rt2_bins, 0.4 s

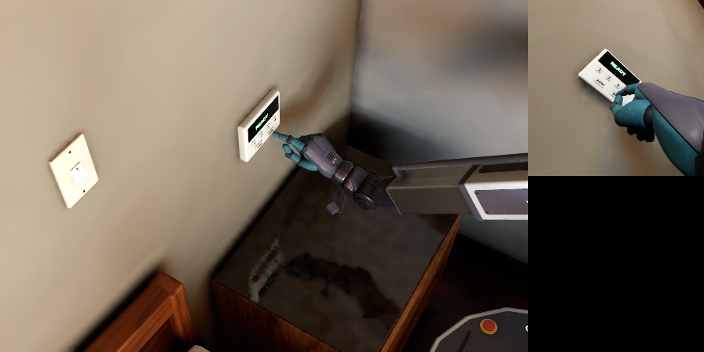R 786 -49 767, 93 -1 -37, 37 -1 93, 0, tips 33 78 94, 29 110 115, 5 29 74, -8 26 68, -19 28 65. Camera 199 913 2036, 36 -53 -77, -84 -54 -3

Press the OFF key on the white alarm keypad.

0 139 129 129 128 128 128 255 128 128 128 128 128 128 128 128 128 128 128 128 128 128 128
